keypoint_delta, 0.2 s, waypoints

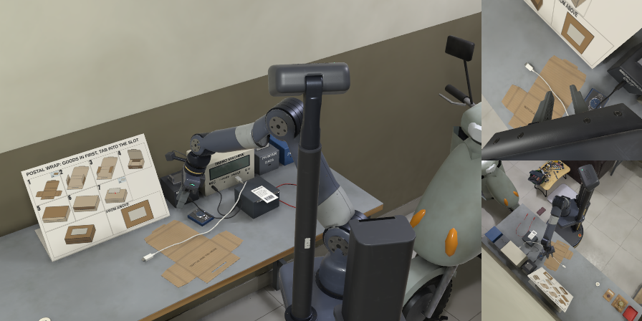R -215 1103 1508, -39 92 -5, -11 1 99, 34. Base. Camera 1241, -1 53 85, 100 2 0

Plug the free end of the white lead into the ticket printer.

R468506471510500487494500484 B500500500
